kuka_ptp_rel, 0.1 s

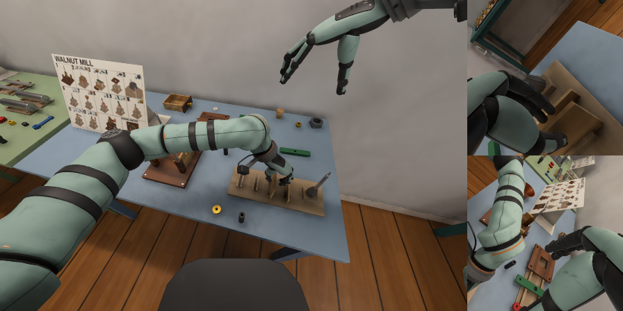R joints 86 63 -25 109 142 -113 42, 440 -143 372, 1 -1 -100, 41 91 0, 81, tips 13 -10 103, 18 89 104, 3 90 105. L joints 83 22 -68 94 107 -68 -3, 393 -132 85, 0 0 -100, 24 97 0, 22, tips 13 -22 105, 18 -57 105, 3 -57 105. Torso joints 205. Base. Head 0 43. Camera 165 -1 518, 60 0 -80, 0 -100 0

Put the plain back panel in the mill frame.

L: PTP_REL {A1 -1.01, A2 -0.33, A3 -0.39, A4 -0.49, A5 -0.93, A6 0.54, A7 -0.79}
L: GRIP(22.1)
